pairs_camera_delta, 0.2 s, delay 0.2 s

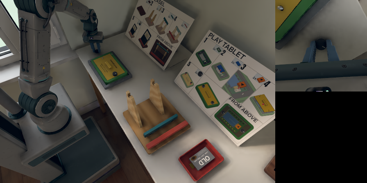R -255 -258 1060, 2 60 80, -100 -5 6, 24. Camera 1473, -2 -60 -80

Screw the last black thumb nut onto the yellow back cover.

position x=+3 y=-15 z=-31 rotation rx=-0.6 ry=-21.0 rz=-28.1 grip=-24
